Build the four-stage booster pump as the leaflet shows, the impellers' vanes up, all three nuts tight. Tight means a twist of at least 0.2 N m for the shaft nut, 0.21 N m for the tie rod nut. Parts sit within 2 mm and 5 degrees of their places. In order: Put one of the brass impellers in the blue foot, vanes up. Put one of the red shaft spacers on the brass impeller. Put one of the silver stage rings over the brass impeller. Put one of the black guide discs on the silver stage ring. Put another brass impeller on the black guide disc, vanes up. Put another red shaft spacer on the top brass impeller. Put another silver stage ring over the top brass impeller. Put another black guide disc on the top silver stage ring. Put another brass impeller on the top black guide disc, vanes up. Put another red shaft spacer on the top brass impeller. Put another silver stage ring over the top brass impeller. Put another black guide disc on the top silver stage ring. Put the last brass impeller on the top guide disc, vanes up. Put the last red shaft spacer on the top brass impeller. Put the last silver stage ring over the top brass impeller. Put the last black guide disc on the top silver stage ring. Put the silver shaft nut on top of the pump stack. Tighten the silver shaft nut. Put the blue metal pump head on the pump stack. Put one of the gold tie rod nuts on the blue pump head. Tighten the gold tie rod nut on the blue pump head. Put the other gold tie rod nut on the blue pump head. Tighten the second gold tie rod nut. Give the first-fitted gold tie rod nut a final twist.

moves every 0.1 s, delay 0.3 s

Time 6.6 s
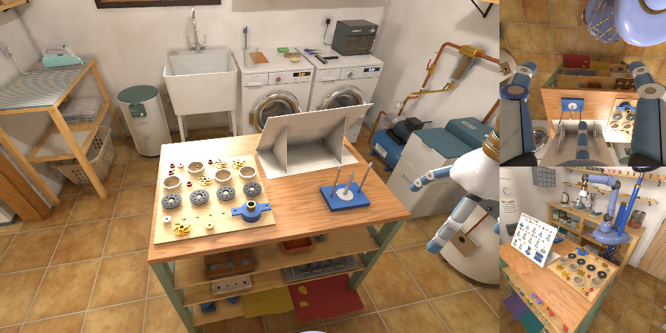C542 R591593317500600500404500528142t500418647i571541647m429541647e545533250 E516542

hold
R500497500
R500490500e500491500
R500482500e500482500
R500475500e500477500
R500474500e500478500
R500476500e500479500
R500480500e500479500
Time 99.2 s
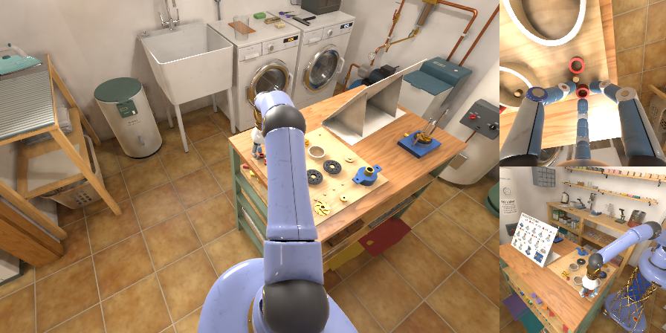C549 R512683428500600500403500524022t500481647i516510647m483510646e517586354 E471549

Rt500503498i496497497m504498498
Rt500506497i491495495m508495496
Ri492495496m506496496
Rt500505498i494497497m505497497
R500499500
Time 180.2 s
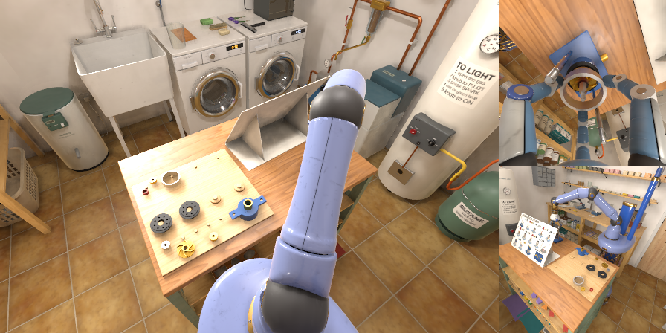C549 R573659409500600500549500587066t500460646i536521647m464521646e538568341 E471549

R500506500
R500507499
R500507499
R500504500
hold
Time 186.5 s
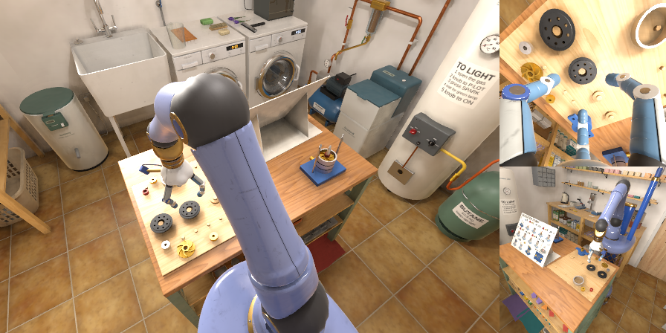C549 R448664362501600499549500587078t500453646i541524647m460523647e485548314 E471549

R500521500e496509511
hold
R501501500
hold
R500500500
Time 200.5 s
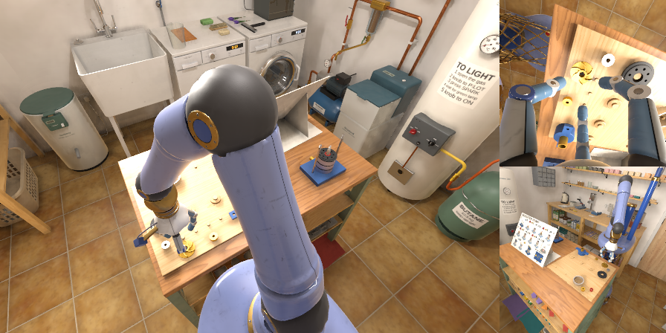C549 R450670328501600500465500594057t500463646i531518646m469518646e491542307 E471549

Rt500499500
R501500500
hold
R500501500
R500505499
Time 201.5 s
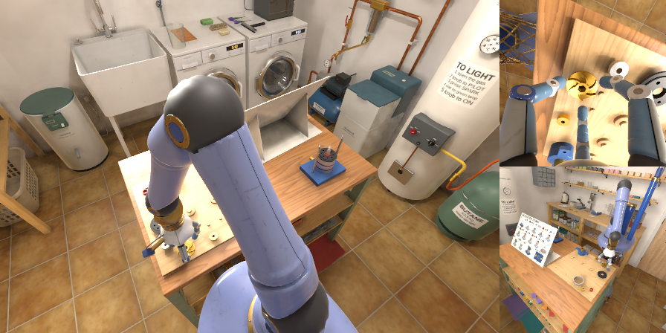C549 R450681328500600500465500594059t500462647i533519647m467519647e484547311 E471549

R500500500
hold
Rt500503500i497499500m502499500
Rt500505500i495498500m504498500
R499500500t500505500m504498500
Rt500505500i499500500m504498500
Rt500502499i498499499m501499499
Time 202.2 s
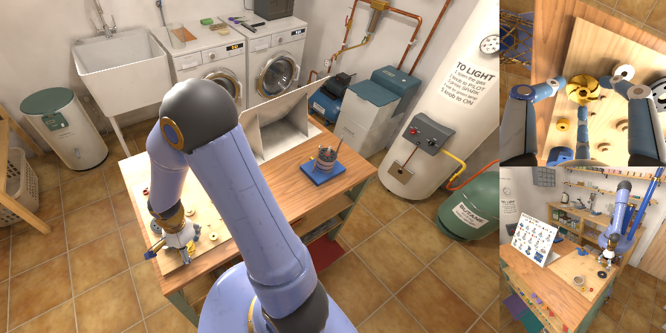C549 R450683327500600500465500594057t500463647i532518647m468518647e483548312 E471549

Rt500505498i494496498m506497498
Rt500507498i491494497m508495497
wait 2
R500494500
R501487499
R501478500
R502470501
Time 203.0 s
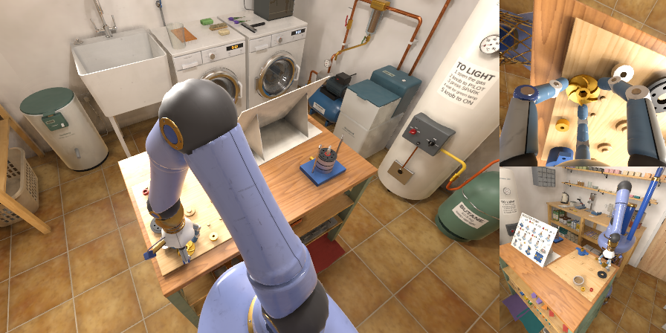C549 R450683327500600500465500594051t500467647i529517646m471517646e484547312 E471549

R509461506499499500500
R519457512499498500500
R530463520500497500500
R538474526500495500500
R543482530500495500500
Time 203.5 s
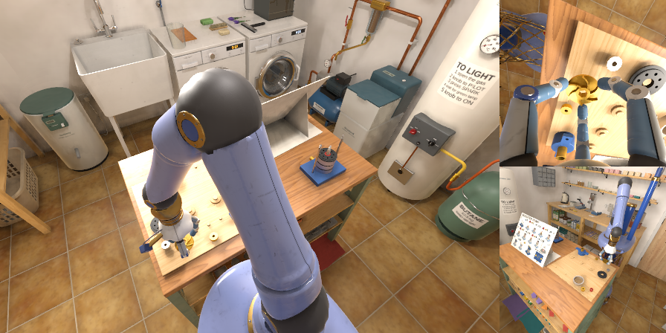C549 R453668329500600500464500593051t500467647i529517646m471517646e497539304 E471549

R545486531500495499500
R546487531500495499500
R546487531500495499500
R546487531500496499500
R545486531500496499500
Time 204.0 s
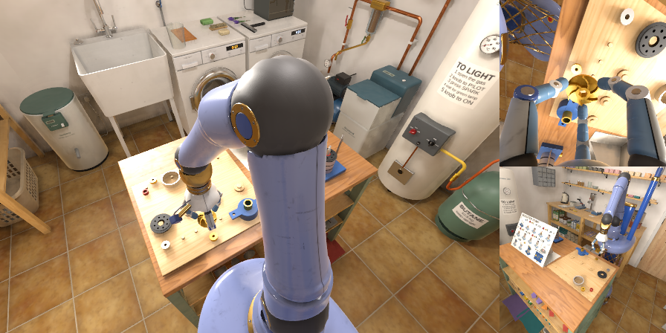C549 R473656343499600500457499590051t500467647i529517646m471517646e509535298 E471549

R545486531500495499500
R545487531501495499500
R546487531501495499500
R546487531500495499500
R545487530500495500500
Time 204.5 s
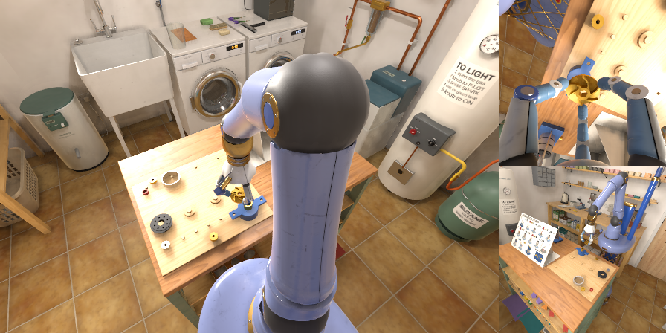C549 R497650359500600500449500586051t500467647i529517646m471517646e516535300 E471549

R545487530501496500500
R545486530501496499500
R545486531501496499500i492495498m508497498
R545487531500495499500
R545487530500495500500e520512520
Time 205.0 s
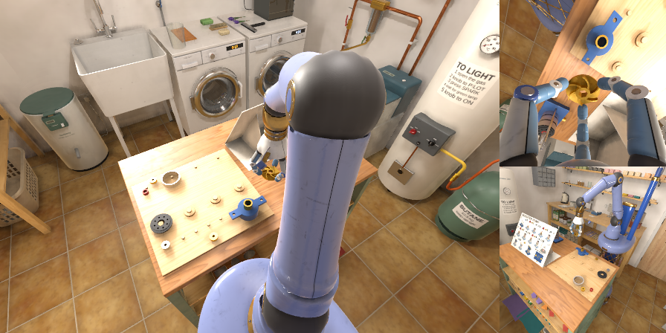C549 R521643375499600500442500581051t500467647i529517646m471517646e522537307 E471549

R545487530501495500500e522514520
R545487530501496499500
R544487530501496499500
R544487531501495500500
R545487530501495500500
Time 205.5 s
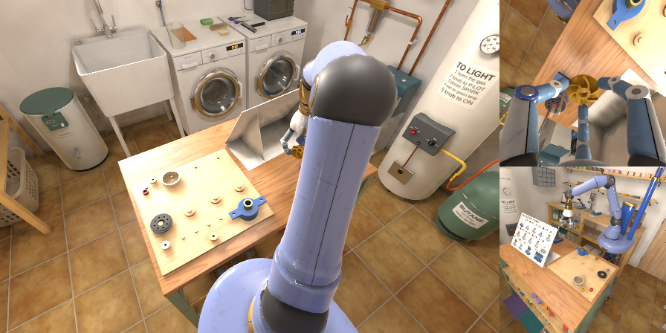C549 R544636390499600500435500576051t500467647i530517646m471517646e532544317 E471549

R544487529501495499500
R536489524501496499500
R526493517
R514496509501499500500
hold
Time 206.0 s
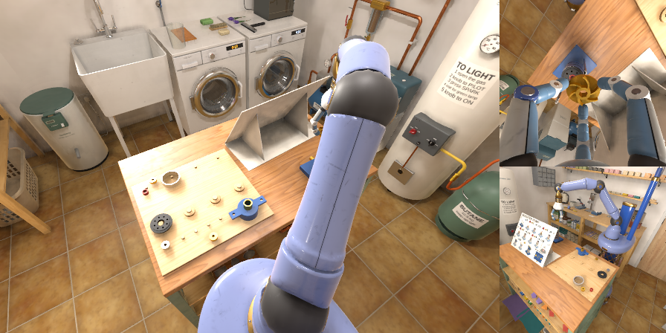C549 R567629406500600499428500570051t500467647i530517646m471517646e543557331 E471549

Ri491496497m507495498
hold
R500501501500500499500
R500510501
R501521501499501499500
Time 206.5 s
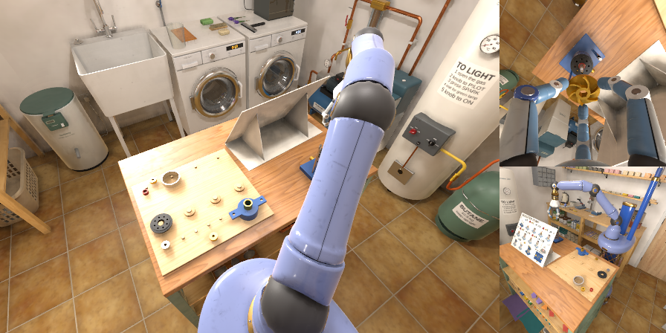C549 R573628409499600500427500569051t500467647i529517646m471517646e545560333 E471549

R501529501
R501533501
R500533500
R500531499
R500525500
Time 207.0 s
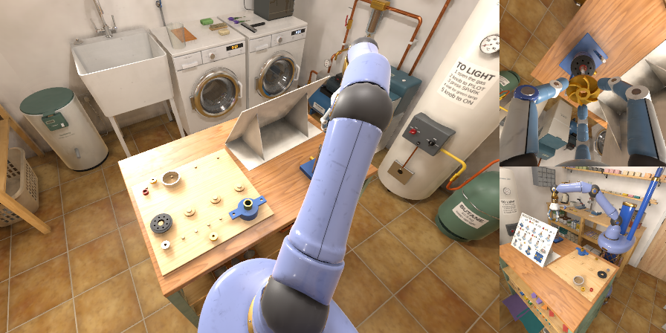C549 R573637410501600499428501569051t500467647i529518646m471517646e545563335 E471549

R500518500
R500514500
R500512500
R500507500t500506498i493495498m509497498
R500502500
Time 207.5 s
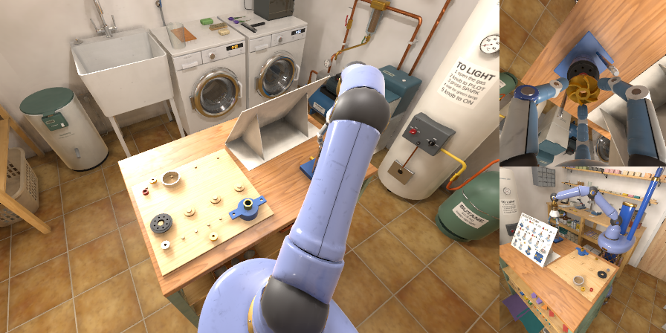C549 R573651410501600499428501569051t500467647i529518646m471517646e546566337 E471549

hold
hold
R500502499501499500500
R499505498501498501500
R499506498
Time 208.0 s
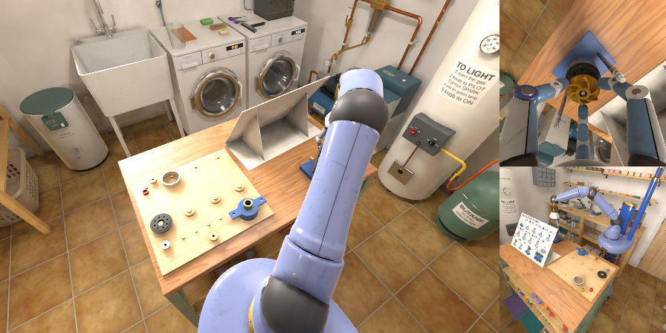C549 R573654410501600499428501569051t500467646i529517646m471518646e547566337 E471549

R500508500
R500510500i491497498m507495498
R500511500
R500509500
R500508500
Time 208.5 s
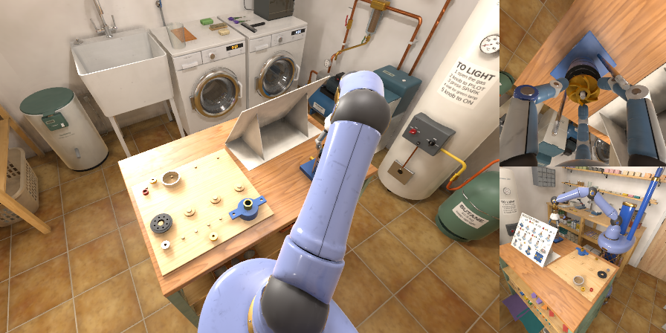C549 R573657409500600500427500568051t500467646i530517646m471518646e547567337 E471549

hold
hold
R500500500i492495498m508497498
hold
Rt500505499i494496499m506497499
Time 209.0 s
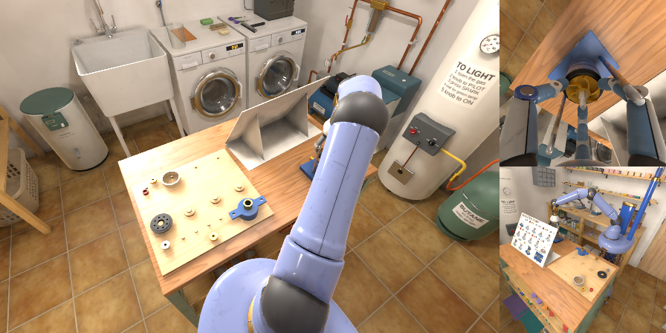C549 R573661409500600500427500568051t500467646i529518646m471517646e548568338 E471549

Rt500502500i498499500m502499500
Rt500499500i500501500m499500500
Rt500499500i501501500m499500500
R500501500t500498500i501501500m498501500
Rt500498500i502501500m498501500
Rt500498500
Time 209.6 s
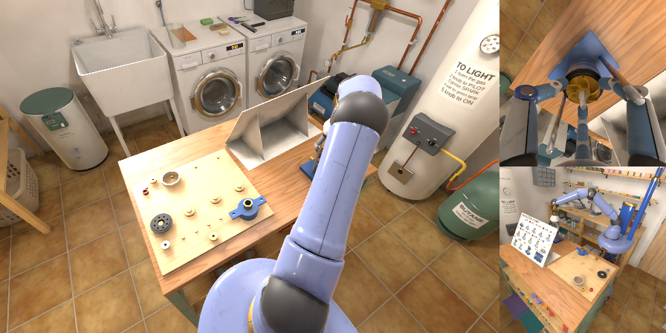C549 R573661409500600500427500568054t500465647i530519647m469517647e548568338 E471549

hold
R500497500
R500485500
R500471499
R500457499
R498449499t500499500
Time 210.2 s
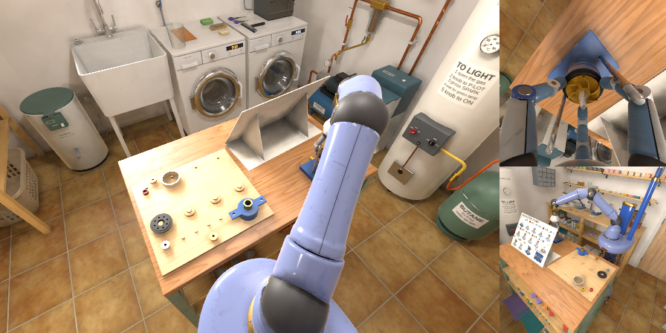C549 R573659409500600500427500568058t500463647i532520647m468519647e547567337 E471549

R489449498500501500500i501499500
R478456495499502500500
R463473492499504500500
R451490489499505500500
R445499488500505500500
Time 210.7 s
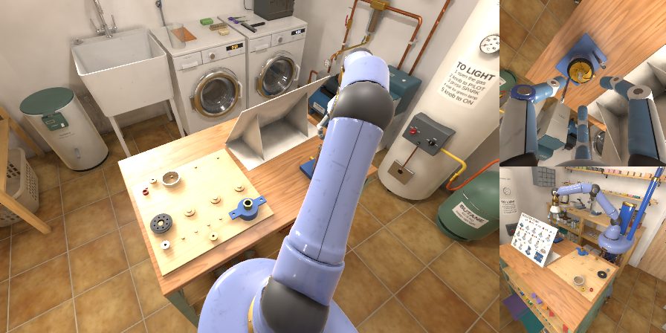C549 R569635408500600500428500569059t500462647i532519647m468519647e543559332 E471549

R445501488500506500500
R445501488499506501500
R445502488499506501500
R445502487499506501500
R445501487500506500500
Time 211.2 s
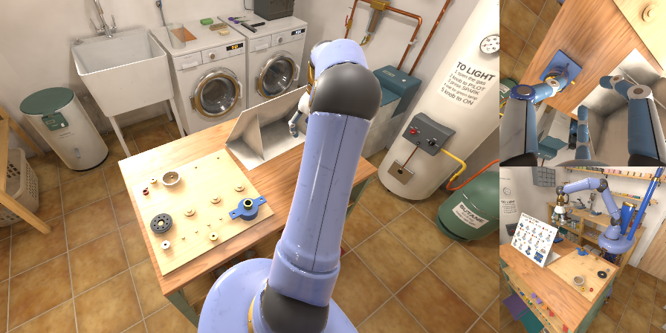C549 R542633403501600501435500576059t500462647i533519647m468519647e530548325 E471549

R445501488500505500500
R445501488499505501500
R445501488499506501500
R445501488500506501500
R445501487500506500500
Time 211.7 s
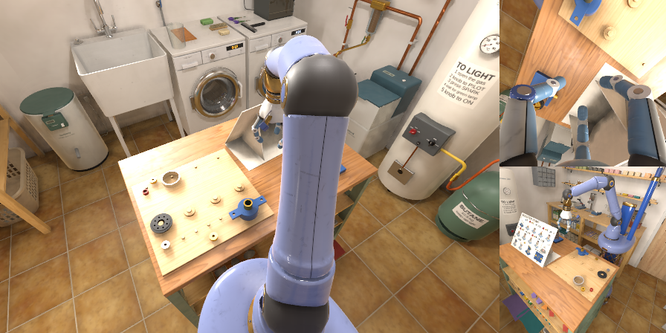C549 R513634396501600500443500582059t500462647i533519647m468519647e519544320 E471549

R445501487500506500500
R445501488499506501500
R445501488499505501500e484503502
R445501488500505500500e483504503
R446502487500506500500
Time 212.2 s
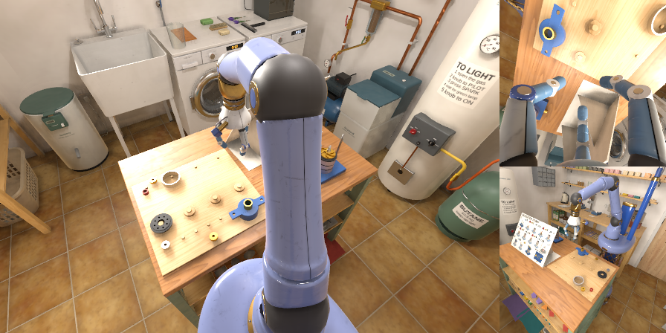C549 R484635390500600500453500588059t500462647i533519647m468519647e509543318 E471549

R445502487500506501500
R445501488500506501500
R446501488500506501500
R446501488500506501500
R446501487500505500500
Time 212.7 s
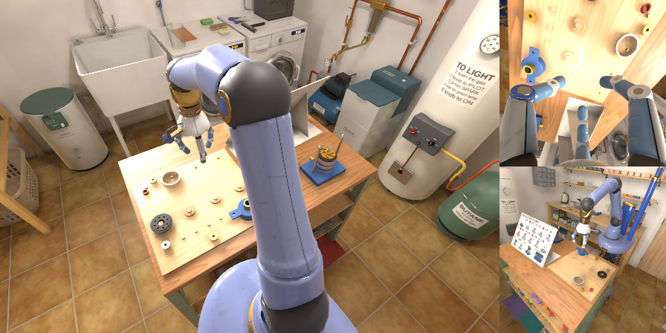C549 R455635384501600500463500593059t500462647i533519647m468519647e498547320 E471549

R445502487500505500500
R445502488500506501500
R448501488501506501500
R457501490501505501500
R468501492500503501500
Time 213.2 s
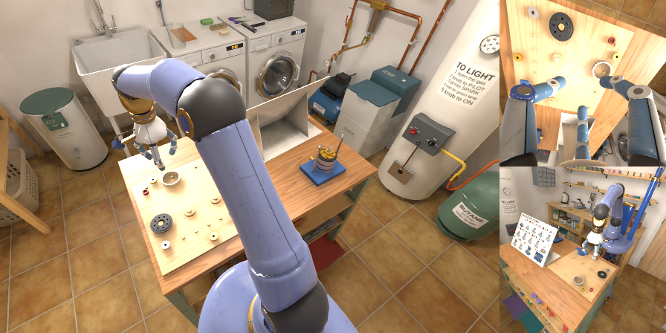C549 R426636377501600499473501596059t500462647i533519647m468519647e482555322 E471549

R483500496
R494500499
hold
hold
hold
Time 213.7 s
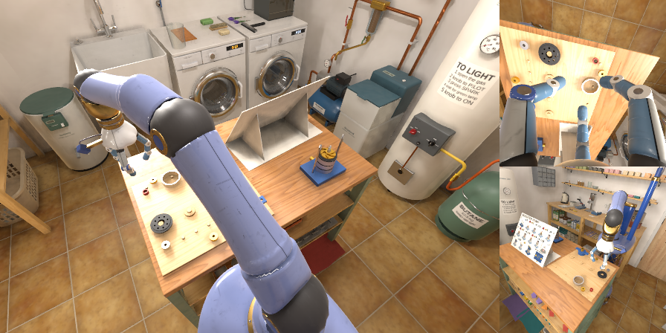C549 R412637374500600500478500597059t500462647i533519647m468519647e473562323 E471549

hold
R496512504t500506500i495497500m505497500
R492527509t500512500i490494500m510494500
R487541513t500512500i489494500m511494500
R486548514t500503499i498499499m502499499
R487550513501501500500t500505499i493496498m506497498
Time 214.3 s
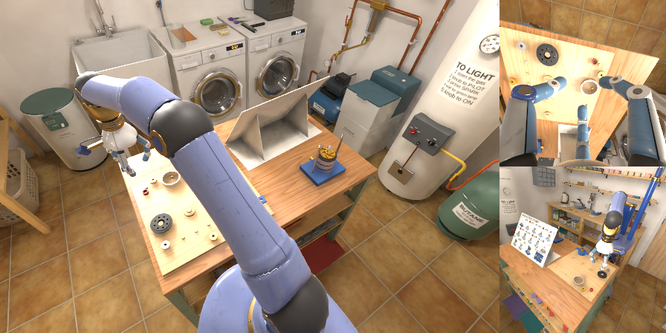C549 R410642376500600500477500597049t500468647i529516647m472516647e471565325 E471549

R489548511t500503500i497498500m502499500
R493544507m503498501
R496539504t500500501i500500501m500500501
R498534502t500503499i496498498m504498498
R499528501t500502500i498499500m502499500
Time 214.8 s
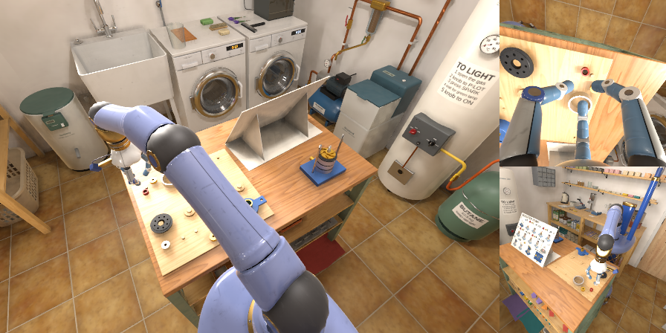C549 R404667381501600500478500598032t500476646i521512647m479512646e464582331 E471549

R500516500t500503499i496498499m504498499
R501505500t500505498i494496498m506496498
Rt500499501i501500501m499500501
Rt500498501
R500501500
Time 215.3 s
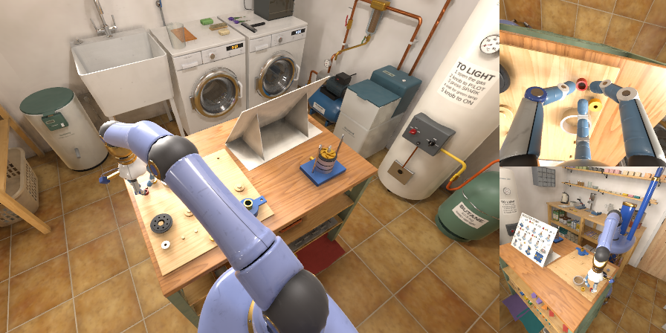C549 R403678382500600500478500598025t500479646i517510646m482510646e462588332 E471549

R500505499
R500510498
R500511498
R500510499
R500506500
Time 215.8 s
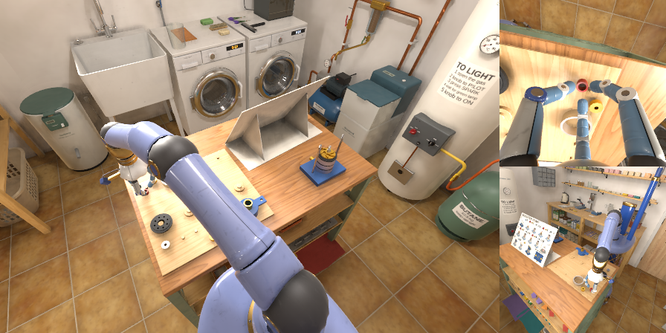C549 R404680382500600500478500598027t500478647i519510647m481511647e462589332 E471549

hold
hold
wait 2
Rt500503500i497499500m503499500
Rt500505500i495497500m505497500
Rt500505500i495497500m505497500
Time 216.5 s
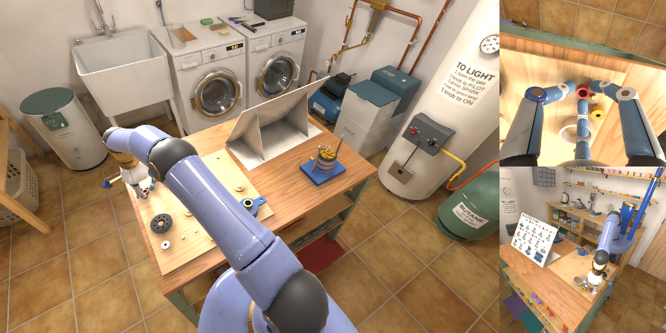C549 R404683381500600500478500598028t500478647i519510647m481511647e461590332 E471549

Rt500505500i495497500m505497500
Rt500505500i494497499m505497499
Rt500502499i495498498m504498498
Rt500505497i491495495m508496495
Rt500506496i490494494m509495494
Ri491495495
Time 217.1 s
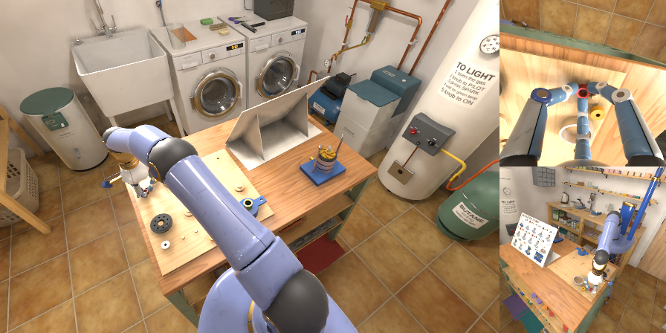C549 R403683381500600500478500598017t500484647i514508648m486508648e461590333 E471549

Rm508496496
R501499500
R501494500m508497497
R500488500
R500479500
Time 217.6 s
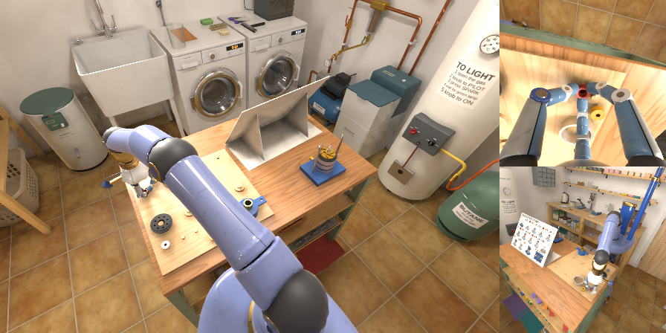C549 R404683381500600500478500598015t500484646i514508647m486507646e461590332 E471549

R504472500
R516467503500502500500
R530467505500504500500
R543473507500505500500
R550481508499506500500e533466502
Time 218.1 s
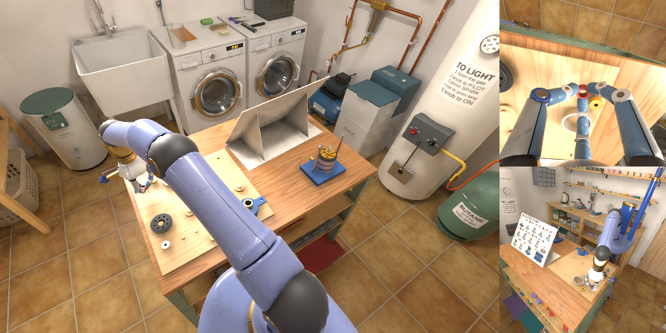C549 R405674382500600501478499598016t500484646i514508647m486507646e465582331 E471549

R553486509499507499500e533471502
R553488510499507499500
R553488509500506499500
R553487509500506499500
R553486509499507500500
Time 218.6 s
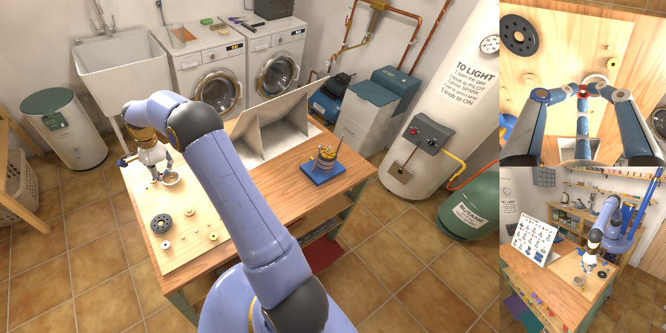C549 R428662386500600501489499599016t500484646i514508647m486507646e481564331 E471549

R552487509499507500500
R553488509500506499500
R553487509500506499500t500505498i491494495m509497496
R553487509499507499500
R553487510499507500500
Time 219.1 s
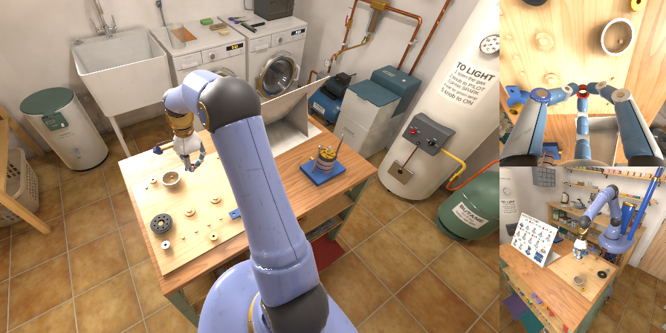C549 R456656390499600501501499600015t500484646i514508647m486507646e495554328 E471549

R553487510500507500500
R553487509500507499500
R552487509500506499500
R553488509500506500500
R553488509500507500500
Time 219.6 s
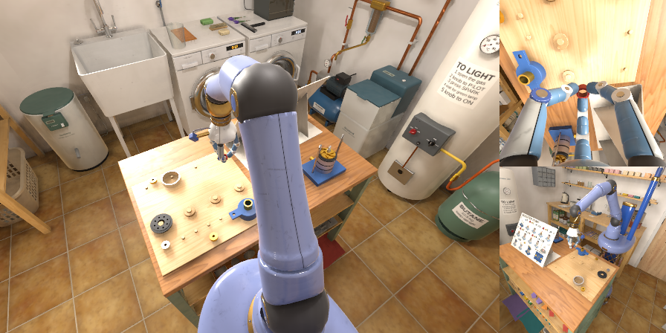C549 R484649395499600501513499599016t500484646i514507647m486507646e507548325 E471549

R553487509500507499500
R552487510500506499500
R552487509499506500500
R553488509499507500500
R553488509500507499500
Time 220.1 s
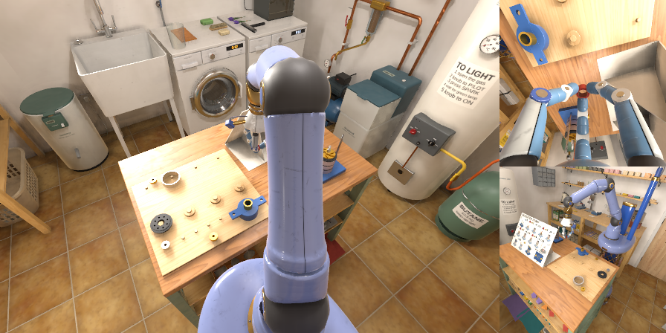C549 R512642399500600501524499597015t500484646i514507647m486507646e517547325 E471549

R553487509501507499500
R553487509500506500500
R553487509500506500500
R553488509500507500500
R552488509500507499500
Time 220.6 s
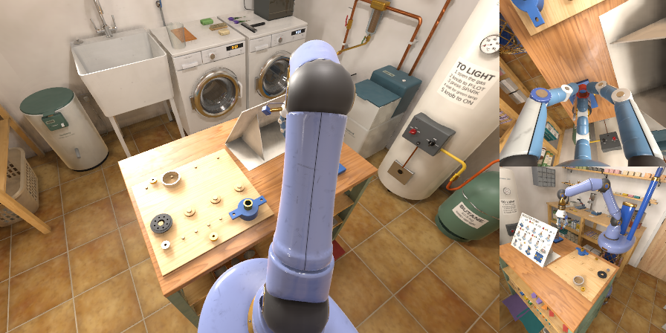C549 R539636404500600500536500593015t500484646i514507647m486507646e527550328 E471549

R550488509500506499500
R542490507501505499500
R531493505501504500500i490495494m508497497
R516496502
R505499501
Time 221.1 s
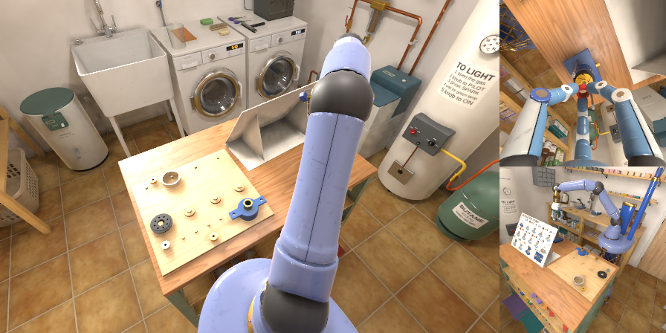C549 R566629408500600500546500589015t500484646i514507647m486507646e537558334 E471549

hold
hold
R502511500500501499500
R503522500500501498500
R503530501
